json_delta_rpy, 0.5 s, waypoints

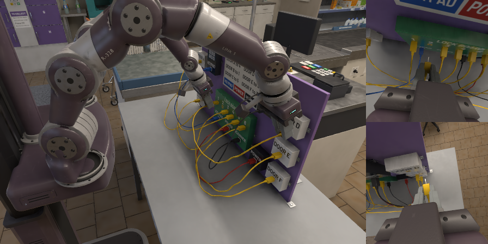R 579 -314 1173, 42 1 -91, 1 -100 -1, 16. L 575 108 1040, 42 0 -91, -1 -100 -1, 16. Base. Camera 149 -696 1537, 30 78 -55, 93 -36 0

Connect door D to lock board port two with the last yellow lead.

{"right": {"position": {"x": 12.4, "y": 33.3, "z": -15.1}, "grip": 0.00}, "left": {"position": {"x": 14.5, "y": 0.1, "z": -14.5}, "rotation": {"roll": 0.0, "pitch": -0.2, "yaw": 0.2}, "grip": 0.00}, "base": {"forward": 0.1, "left": 0.1, "turn_left": 0.0}}
